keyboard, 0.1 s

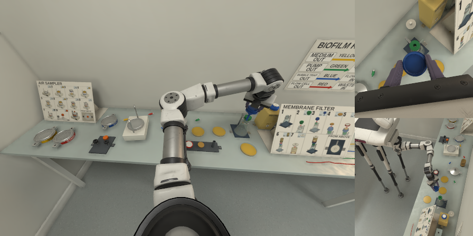R 404 381 503, 30 86 41, 79 1 -61, 50. Base. Camera 647, 0 67 74, 100 0 0

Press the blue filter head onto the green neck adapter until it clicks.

> d1 r1 w1 x10
